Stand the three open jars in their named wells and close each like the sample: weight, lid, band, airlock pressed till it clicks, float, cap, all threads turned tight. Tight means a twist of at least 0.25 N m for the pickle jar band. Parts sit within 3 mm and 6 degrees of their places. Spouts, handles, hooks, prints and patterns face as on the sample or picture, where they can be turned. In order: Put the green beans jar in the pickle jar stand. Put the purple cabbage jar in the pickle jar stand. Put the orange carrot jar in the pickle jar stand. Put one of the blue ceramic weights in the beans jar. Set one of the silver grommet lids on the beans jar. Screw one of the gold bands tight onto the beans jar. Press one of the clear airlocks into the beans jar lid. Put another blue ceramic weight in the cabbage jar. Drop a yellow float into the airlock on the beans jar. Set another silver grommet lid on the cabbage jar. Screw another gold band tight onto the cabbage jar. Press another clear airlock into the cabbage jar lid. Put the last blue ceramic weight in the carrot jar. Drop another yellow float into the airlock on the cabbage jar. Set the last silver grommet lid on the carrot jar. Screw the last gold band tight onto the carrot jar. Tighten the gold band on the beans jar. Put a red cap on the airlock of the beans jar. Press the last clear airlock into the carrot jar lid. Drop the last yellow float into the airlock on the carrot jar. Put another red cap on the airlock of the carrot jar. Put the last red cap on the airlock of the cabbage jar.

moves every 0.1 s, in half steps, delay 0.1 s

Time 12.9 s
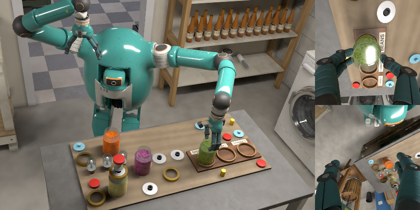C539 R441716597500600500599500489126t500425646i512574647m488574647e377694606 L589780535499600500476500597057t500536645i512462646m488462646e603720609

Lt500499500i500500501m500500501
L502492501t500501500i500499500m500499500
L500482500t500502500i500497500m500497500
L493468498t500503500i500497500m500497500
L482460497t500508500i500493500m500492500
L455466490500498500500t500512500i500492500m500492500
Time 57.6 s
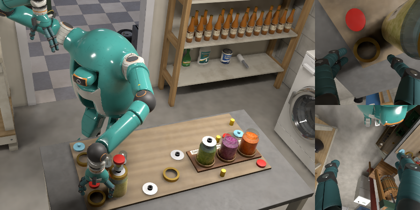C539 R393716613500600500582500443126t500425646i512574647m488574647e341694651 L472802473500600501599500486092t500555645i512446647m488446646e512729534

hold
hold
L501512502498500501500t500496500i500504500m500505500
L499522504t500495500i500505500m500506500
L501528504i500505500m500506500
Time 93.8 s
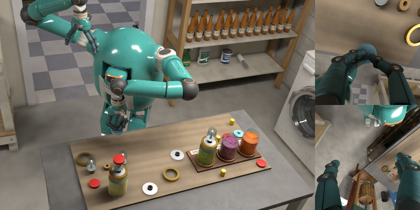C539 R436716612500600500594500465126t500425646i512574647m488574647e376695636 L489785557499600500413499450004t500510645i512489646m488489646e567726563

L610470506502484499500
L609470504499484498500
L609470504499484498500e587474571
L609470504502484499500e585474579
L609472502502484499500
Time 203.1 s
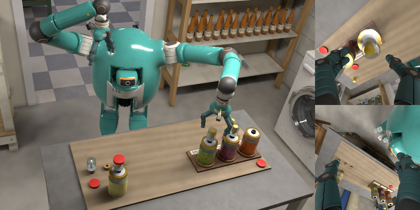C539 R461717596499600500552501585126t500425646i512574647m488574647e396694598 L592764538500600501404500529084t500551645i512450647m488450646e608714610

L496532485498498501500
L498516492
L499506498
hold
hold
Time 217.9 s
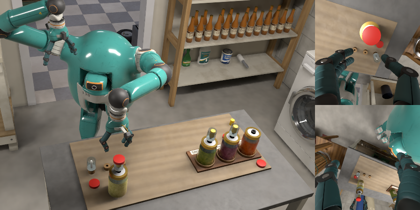C539 R414717587500600500567500574126t500425646i512574647m488574647e352694602 L484756496500600500415500447063t500540646i512461646m488461647e525709558

B509483484
B506489490
hold
hold
hold
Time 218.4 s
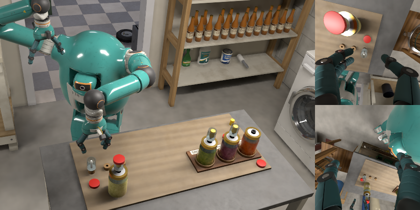C539 R402717587500600500571500570126t500425646i512574647m488574647e340694605 L467755492500600500412500452063t500540646i512461646m488461647e511709551

hold
hold
hold
hold
hold
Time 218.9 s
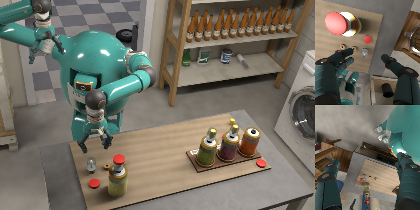C539 R403717587499600500571500570126t500425646i512574647m488574647e341694605 L467755492499600500412500452063t500540646i512461646m488461647e511709552

L498514501
L494532502
L494554502
L496570501
L498590501
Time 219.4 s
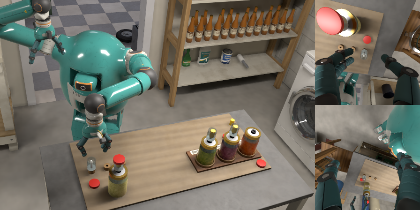C539 R403717587499600500571500570126t500425646i512574647m488574647e340694605 L466764492499600500412500452063t500540646i512461646m488461647e514713550

L498604501
L498612501
L498610499499502498500
L498596501
L500578500
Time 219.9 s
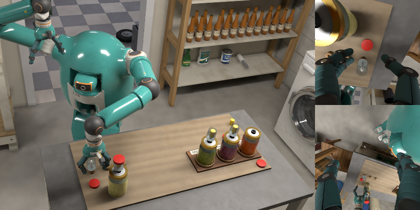C539 R403717587499600500571501570126t500425646i512574647m488574647e340694605 L466792492500600500412500453063t500540646i512461646m488461647e516726547

L502556499
L500538500
L500520500
hold
hold
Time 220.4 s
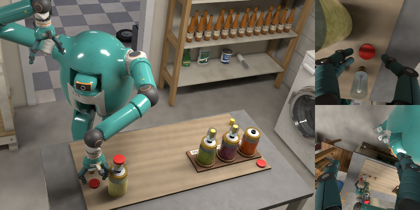C539 R403717587499600500571501570126t500425646i512574647m488574647e340694605 L466803492500600500412500453063t500540646i512461646m488461647e516730546

hold
L498512501t500495500i500505500m500505500
L497524503498500501500e498504499
L497530503t500495500i500505500m500505500
L498524501t500495500i500505500m500505500
L500520500t500495500i500505500m500505500
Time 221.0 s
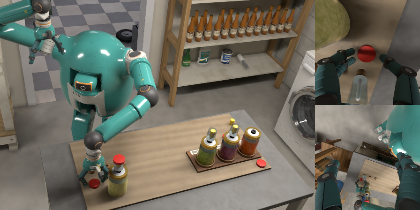C539 R403717587499600500571501570126t500425646i512574647m488574647e340694605 L466807493500600499412500453054t500536646i512465646m488465647e516731546

L499510498t500495500i500505500m500505500
Lt500495500i500505500m500505500
Lt500495500i500505500
Lt500494500i500505500m500505500
Lt500499500i500499500
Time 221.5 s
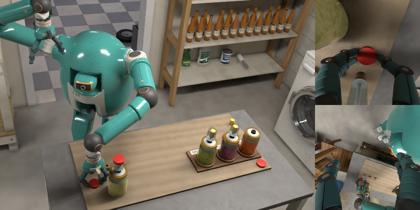C539 R403717587499600500571501570126t500425646i512574647m488574647e340694605 L466809493500600500412500453043t500530646i512471647m488468647e515732546

Lm500505500
Lm500505500
hold
Lm500505500
L500502500t500492498i500505499m500505499
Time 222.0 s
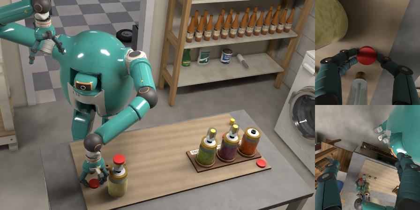C539 R403717587499600500571500570126t500425646i512574647m488574647e340694605 L466809493500600500412500453042t500529646i512470647m488471647e515732546

L500494500t500482495i500512497m500512497
L498480501t500474490i500519495m500519494
L499460504t500475490i500520494m500521494
L501444510500498500500t500475490i500521494m500522494
L503426516500496500500
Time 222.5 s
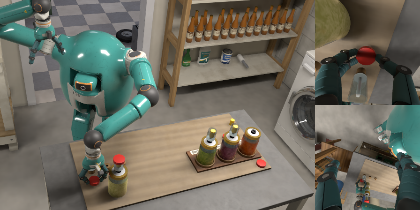C539 R403717587499600500571501570126t500425646i512574647m488574647e340694605 L465804493500600499412500453037t500525645i512471646m488471646e516730546

L506412521500494500500
L514402525500494500500i500521494
L521398529502494501500
L533400534502496501500
L544406537502496499500e545448533
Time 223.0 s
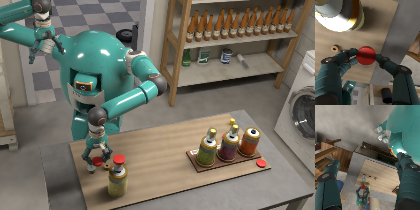C539 R403717587499600500571500570126t500425646i512574647m488574647e340694605 L469779500499600500415499448037t500525645i512471646m488472647e523718551

L555414540502494499500
L564420540500494500500
L572428541500496500500
L579438542502496499500
L587448541502494499500
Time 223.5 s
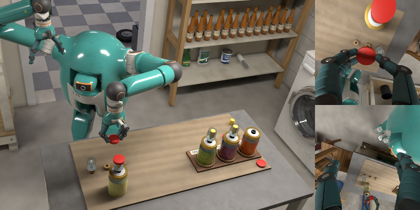C539 R403717587500600500571500570126t500425646i512574647m488574647e340694605 L488755512499600499417499444037t500525645i512471646m488472647e542706564

L591456542
L595462541500496500500
L599470540502494499500
L603478539502494499500
L602484537500494500500
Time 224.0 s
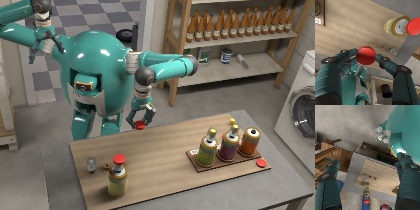C539 R403717587500600500571500570126t500425646i512574647m488574647e340694605 L511746522499600500420499440037t500525645i512471646m488472647e556707576

L604488535500496500500
L604494535502496499500
L606500534501494498500
L606502530499494498500
L606506528500494500500
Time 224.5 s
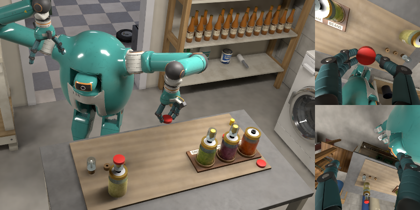C539 R403717587500600500571500570126t500425646i512574647m488574647e340694605 L539744531499600500423499436037t500525645i512471646m488472647e570712592

L608510527502494499500
L607514523
L607518519500496500500
L606520513500494500500
L604524507499494498500
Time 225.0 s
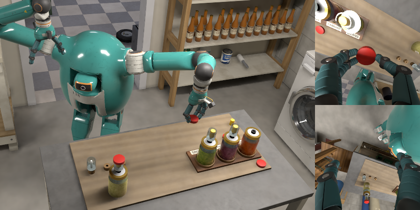C539 R403717587499600500571500570126t500425646i512574647m488574647e340694605 L571748538499600500426499432037t500525645i512471646m488472647e577718607

L591524499499494498500
L572522490499494498500
L547518482
L527512480500498500500
L513506488500498500500
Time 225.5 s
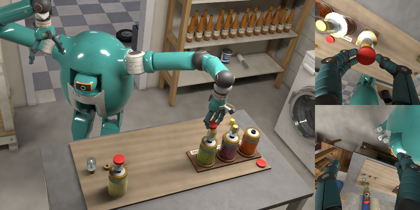C539 R403717587499600500571501570126t500425646i512574647m488574647e340694605 L588753535499600500429499430037t500525645i512471646m488472647e577718605

hold
hold
L500500500499500498500
hold
L499500498
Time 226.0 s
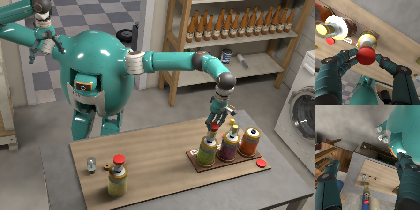C539 R403717587499600500571501570126t500425646i512574647m488574647e340694605 L589754534500600500429500429037t500525645i512471646m488472647e576718605

L499504496
L498510494
L499514496
L499514498
L500512500
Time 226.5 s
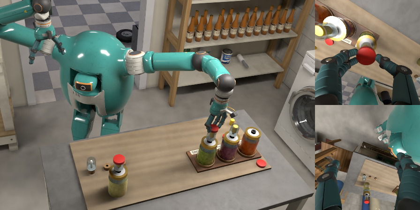C539 R403717587499600500571500570126t500425646i512574647m488574647e341694605 L589756534500600500429500429037t500525645i512471646m488472647e576718605

L500510500
L500508500
L500506500
L500508500
L500512500
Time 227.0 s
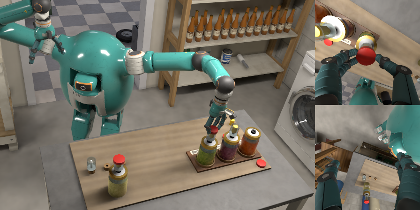C539 R403717587499600500571501570126t500425646i512574647m488574647e340694605 L589758534500600500429500429037t500525645i512471646m488472647e577718605

L500514500
L502514499
L502516499
L502516499t500477491m500522493
L502516499
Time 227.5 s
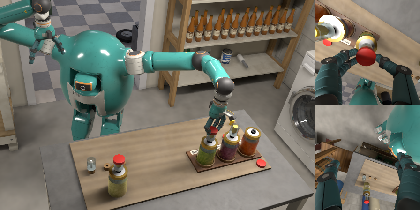C539 R402717587500600500571500570126t500425646i512574647m488574647e340694605 L589760534500600500429500429036t500525645i512472646m488472646e577718606

hold
L501514498
hold
hold
L499504498t500482494i500515497m500516496
L499498498t500494498i500505499m500506499
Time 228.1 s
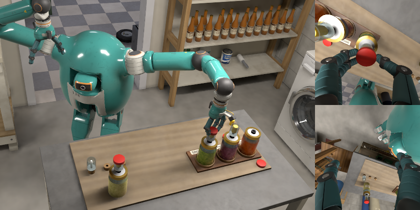C539 R402717587500600500571500570126t500425646i512574647m488574647e340694605 L589760534500600500429500429036t500525645i512472645m488473646e577718606

L499490498t500501500i500499500m500499500
L499482498t500502500i500498500m500498500
L493466498t500502500i500497500m500497500
L480454497t500503500i500497500m500497500
L452466493t500509500i500493500m500494500
